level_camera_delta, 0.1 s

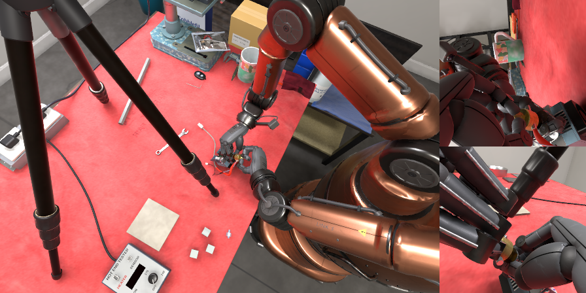R 80 646 242, 8 71 -70, -95 -16 -27, 0, tips 13 40 102, 19 37 103, 4 37 102, -8 36 47. L 99 606 241, -59 69 41, -42 17 -89, 1, tips 14 -28 91, 15 -47 92, 5 -37 60, -8 -34 53. Camera 1466, 6 91 41, 100 -6 0

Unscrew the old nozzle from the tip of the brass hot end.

R501501500500500500500t508529480i490477483m499490492r500500500 L499501500529465479499t501493497i502508495m500500498r500500498
